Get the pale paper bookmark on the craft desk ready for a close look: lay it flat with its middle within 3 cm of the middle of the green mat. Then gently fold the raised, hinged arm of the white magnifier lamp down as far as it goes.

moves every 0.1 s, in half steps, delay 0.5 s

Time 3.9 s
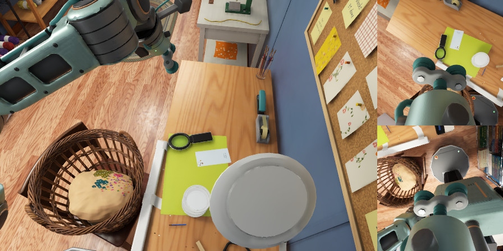C555 R426597234500600500486500401040e389569173 L492593367538585536516532407040e413575312

L552598514505504487500
L548602507502504488500
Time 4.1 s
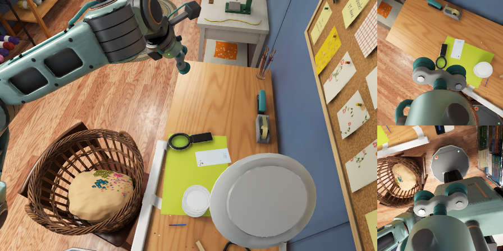C555 R426597234500600500486500401040e389569173 L499600373544582537515533407040e413579320

L542606504502506490500
L536608503501506492500
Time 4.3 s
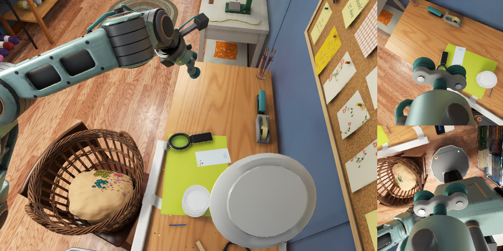C555 R426597234500600500486500401040e389569173 L506610378549579538516535408040e414582328

L530610503501506496500
L525612507502504498500
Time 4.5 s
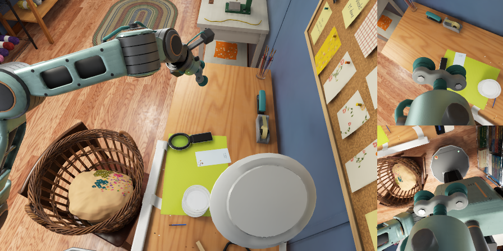C555 R426597234500600500486500401040e389569173 L512620380553575539517535408040e414587334

L521612510504504501500e523544518
L516610513504504501500e526544515
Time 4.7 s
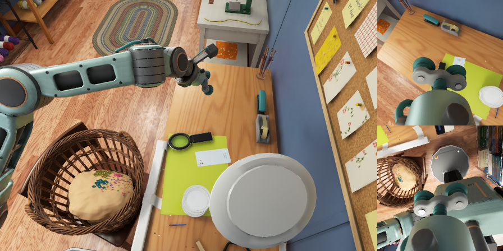C555 R426597234500600500486500401040e389569173 L517630381556573539517535408040e415591339

L512612514504504503500
L507612516505502505500
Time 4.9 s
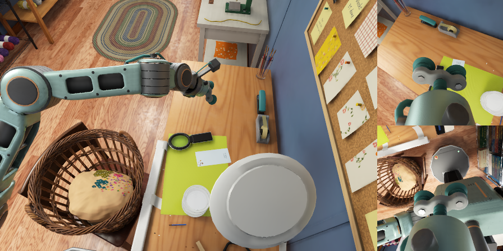C555 R426597234500600500486500401040e389569173 L521642382558572538516536408040e416596343

L507612516505502505500
L508612514503502505500
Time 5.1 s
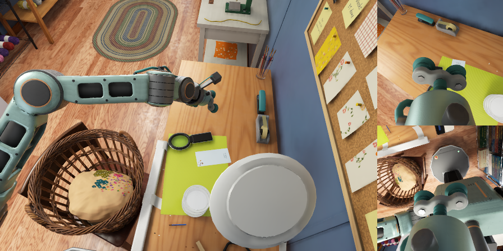C555 R426597234500600500486500401040e389569173 L523654383559571538515536408040e419601346

L508610512504502503500
L508608512504502503500
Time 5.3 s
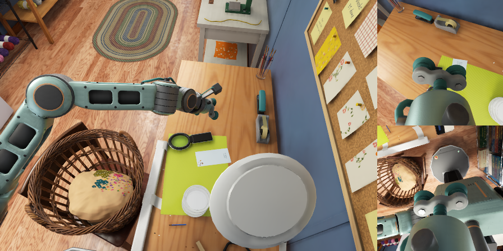C555 R426597234500600500486500401040e389569173 L525666384559571538513538408040e422605347

L507612507504502503500
L509610506504502501500
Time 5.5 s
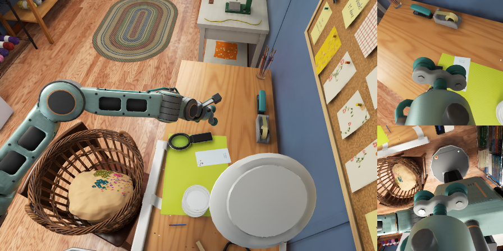C555 R426597234500600500486500401040e389569173 L526678386558572539512540409040e425611348

L507610505
L505610505504502501500
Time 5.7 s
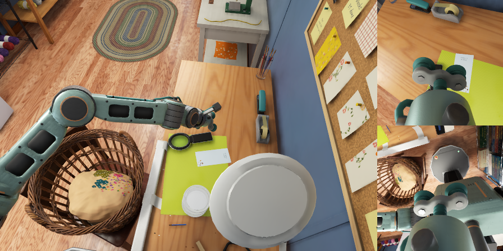C555 R426597234500600500486500401040e389569173 L527690387557572539511541409040e429617349

L506610503504502501500
L506604501504502499500
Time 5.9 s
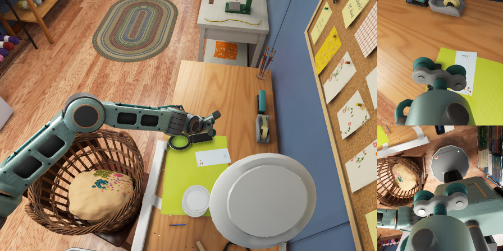C555 R426597234500600500486500401040e389569173 L528702388556572540510542410040e432624349

L502590500504502499500
L500572500
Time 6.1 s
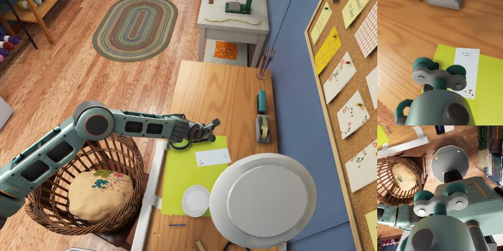C555 R426597234500600500486500401040e389569173 L529714389556572541509544410040e436631348

L500548500502502498500
L498528500
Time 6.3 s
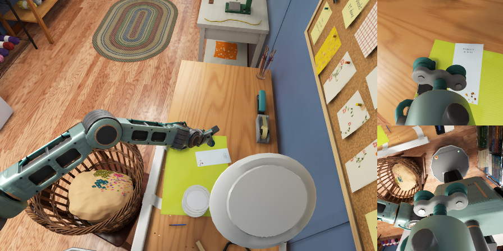C555 R426597234500600500486500401040e389569173 L529726390556572541508545411040e440640346

L498512498
L500502498
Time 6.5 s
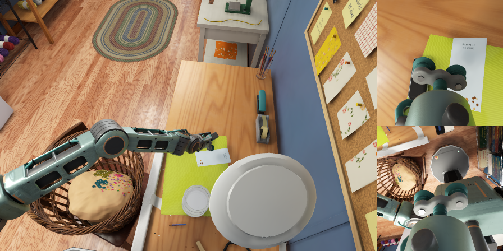C555 R426597234500600500486500401040e389569173 L530737390556571542508546411040e443649344

hold
hold
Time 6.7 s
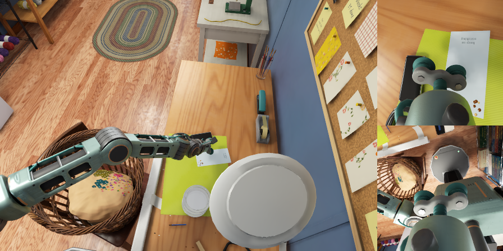C555 R426597234500600500486500401040e389569173 L530744390556571542508546412040e444657342

L500510500
L498522498502500500500
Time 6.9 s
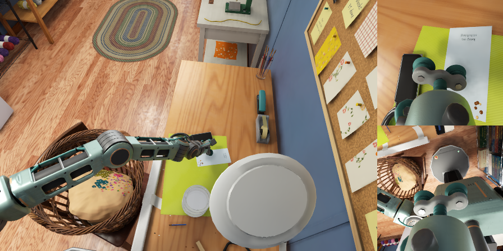C555 R426597234500600500486500401040e389569173 L530746390557570542508547412040e444660342

L499528496
L499528496502500500500
L498522498
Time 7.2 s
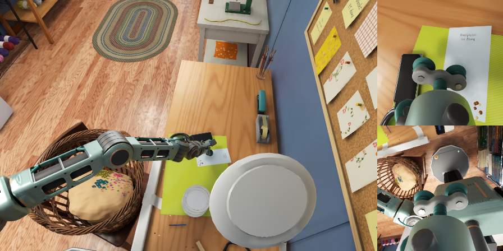C555 R426597234500600500486500401040e389569173 L530746390557570542508547412040e444661341

L498516498
L495512493
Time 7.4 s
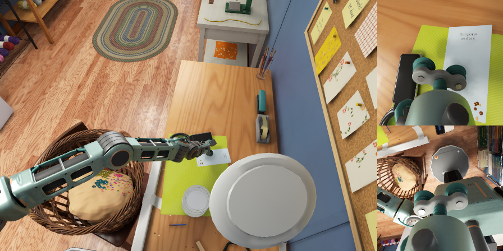C555 R426597234500600500486500401040e389569173 L530748390557570543508547412040e444662341

L490508490
L481506482
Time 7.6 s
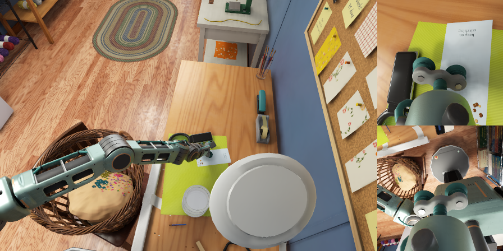C555 R426597234500600500486500401040e389569173 L530751389557570543507548412040e445664340

L470506474e498460512
L461504468e497454514
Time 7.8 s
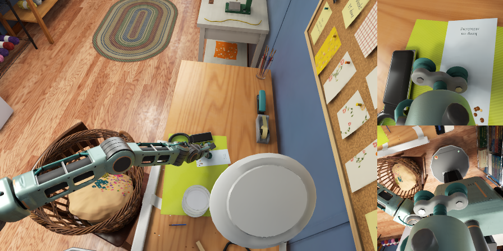C555 R426597234500600500486500401040e389569173 L530753389557570543508548413040e445667339

L457504466
L458506464
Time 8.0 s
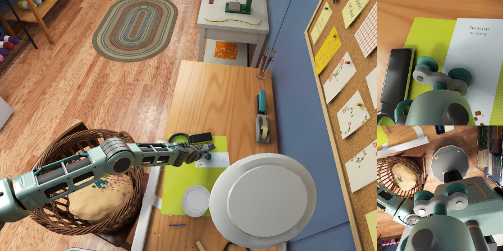C555 R425597234500600500486500401040e389569173 L529753389557570543508548413040e445668339

L457506466
L458506464
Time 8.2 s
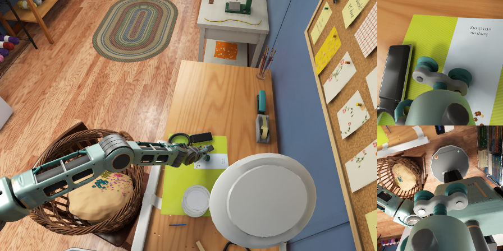C555 R426597234500600500486500401040e389569173 L527754386557570543508548412040e444665340

L459506466
L463506471
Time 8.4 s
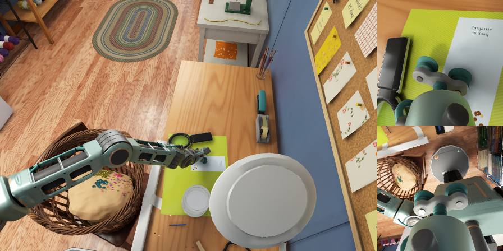C555 R426597234500600500486500401040e389569173 L523753383557570543508548413040e444660342

L468506474
L479506482
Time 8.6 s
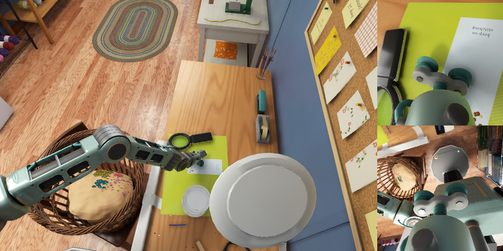C555 R426597234500600500486500401040e389569173 L519753379557570543508548412040e443656343

L486506489
hold
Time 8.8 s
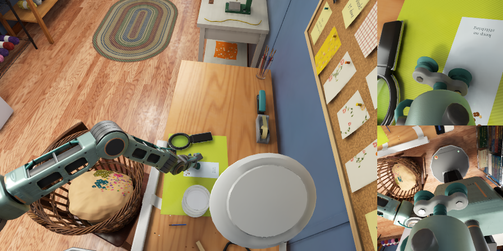C555 R426597234500600500486500401040e389569173 L515753376557570543508548412040e442652345

hold
hold
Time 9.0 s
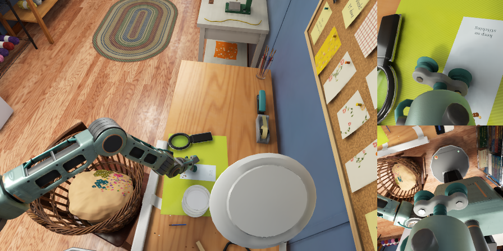C555 R425597234500600500486500401040e389569173 L511753373557570543508548412040e441650346

L498492502
L498474502500500502500
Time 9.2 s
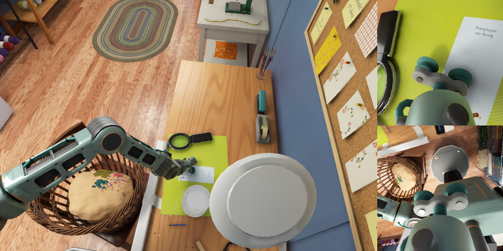C555 R425597234500600500486500401040e389569173 L510753371557570543508548412040e440649347

L502446500
L505420495498502502500
L508400489496504501500e470426517
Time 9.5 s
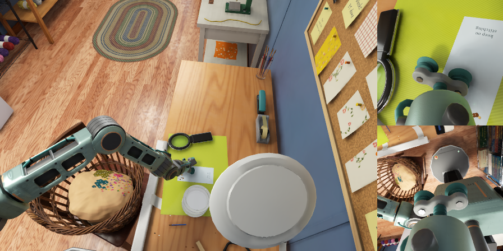C555 R426597234500600500486500401040e389569173 L509753371557570543508548412040e440649347

L511392484496504499500
L515392483496506499500
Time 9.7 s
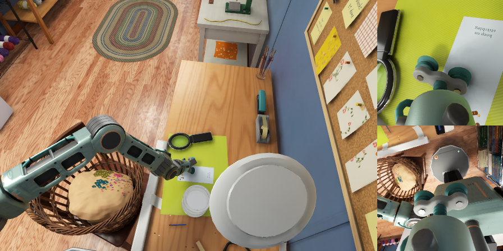C555 R426597234500600500486500401040e389569173 L509752371557570543507548412040e440648347

L518392481496506499500
L518396481496506497500
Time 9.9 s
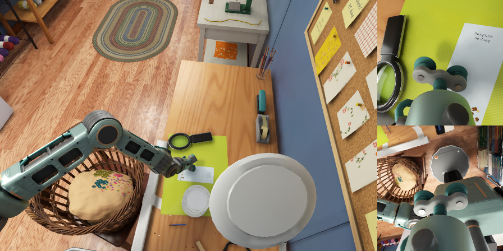C555 R426597234500600500486500401040e389569173 L510746371556571543507547412040e438644349

L518394479498506498500
L518392479498506498500
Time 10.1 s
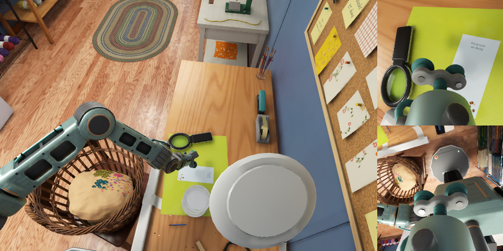C555 R426597234500600500486500401040e389569173 L510735370557572540505546411040e435636351

L520390477498506498500
L518394477500506500500
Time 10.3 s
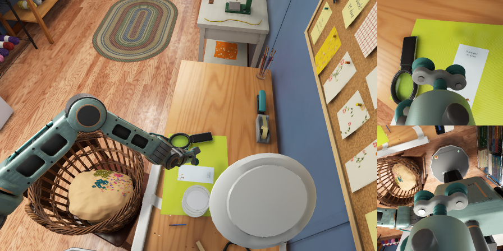C555 R426597234500600500486500401040e389569173 L512723368558572538503545411040e431629353

L518394477500506500500
L517394475500506500500
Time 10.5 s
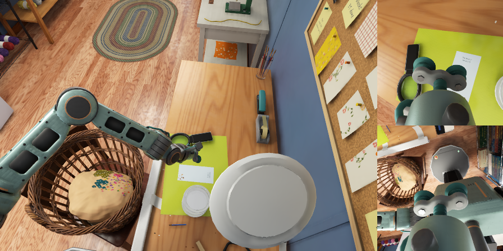C555 R426597234500600500486500401040e389569173 L514712366560572536502543410040e427623354

L517394473500506500500
L516392470500508500500
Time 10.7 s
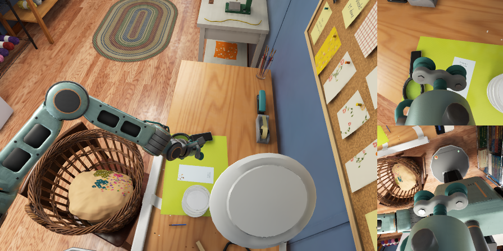C555 R426597234500600500486500401040e389569173 L516700363561571534500543410040e424617353

L516392470500508500500
L514396468500506500500
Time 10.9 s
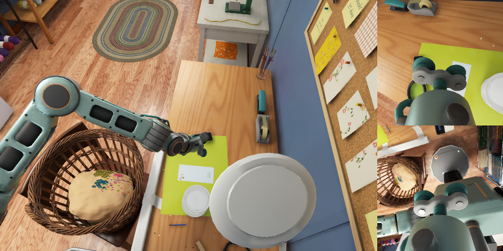C555 R426597234500600500486500401040e389569173 L517689361562571533498543410040e421611352

L512394466500504500500
L511396463500506502500
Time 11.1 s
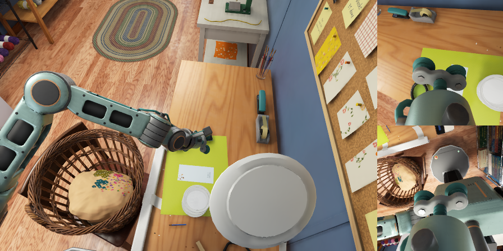C555 R426597234500600500486500401040e389569173 L519678358563571531496543410040e419606350

L509396463500506502500
L507396463500504500500
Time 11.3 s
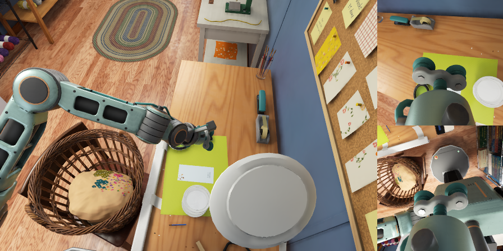C555 R426597234500600500486500401040e389569173 L520666355564571529493543410040e417601348

L505396462498504500500
L503394460498506500500
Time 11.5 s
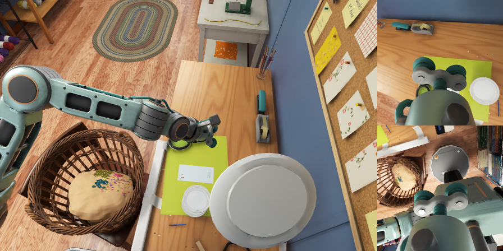C555 R426597234500600500486500401040e389569173 L522655352565571528491543410040e416597344

L499396459498506500500
L498396457498506498500
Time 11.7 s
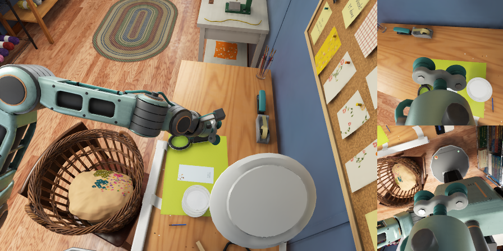C555 R426597234500600500486500401040e389569173 L523644348565572526489543410040e415592340

L496396455498506498500
L495402448496506497500
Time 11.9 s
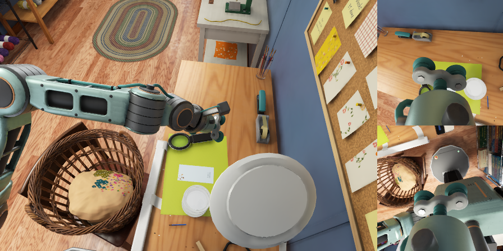C555 R426597234500600500486500401040e389569173 L523633344565572525488543410040e415589336

L495406440497508495500
L495416430499512496500
